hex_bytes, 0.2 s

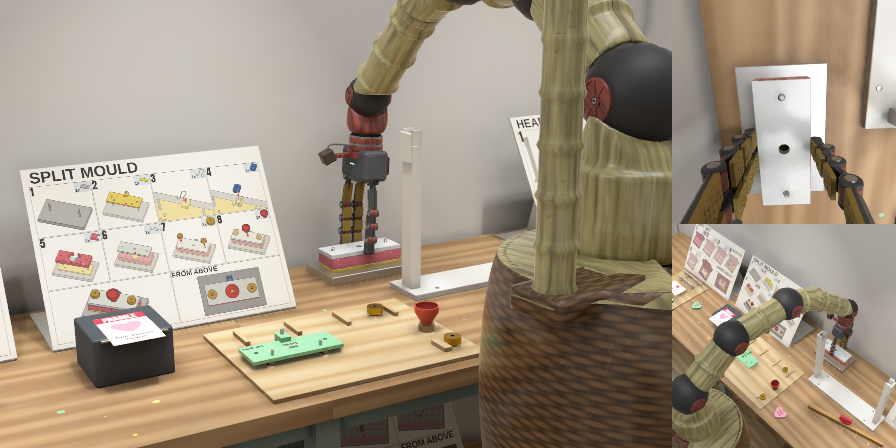R 40 539 1861, -6 100 -4, 47 -1 -88, 57. Camera 604, 0 26 96, 100 1 0

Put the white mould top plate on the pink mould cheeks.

8078007FD8057E37FD9FB
